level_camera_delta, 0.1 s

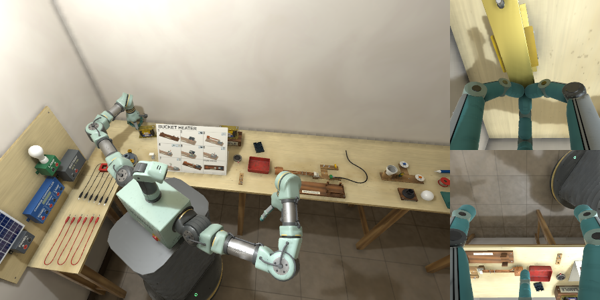R 215 1044 503, 0 100 0, -79 0 61, 142, tips 0 -82 147, 71 41 147, -71 41 147. L -616 1218 1214, 0 100 0, 37 0 -93, 1, tips 0 9 133, 9 -5 133, -6 -3 130. Base. Camera 1300, -2 77 64, 100 2 0

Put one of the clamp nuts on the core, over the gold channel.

R500500500 L499502500500498500499t500499500i498501499m501500500 B500500500
